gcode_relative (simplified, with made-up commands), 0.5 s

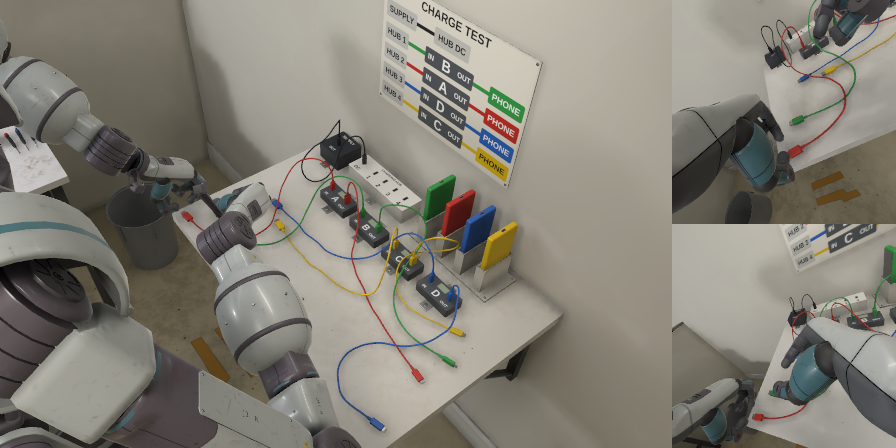R 462 214 944, -6 84 -55, 100 2 -6, 14, tips 22 34 153, 23 83 154, 9 54 93. L 408 367 832, 0 0 -100, -100 -6 0, 10, tips 24 -36 133, 26 -79 135, 9 -54 93. Base. Camera 73 -696 1882, 41 55 -73, 80 -60 0

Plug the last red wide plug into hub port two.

T1 G91 G1 X-0.4 Y10.9 Z-14.8 A0.1 B-0.7 C2.3 S14.2
T2 G91 G1 X0.3 Y0.0 Z-25.4 A0.0 B0.0 C1.0 S10.7
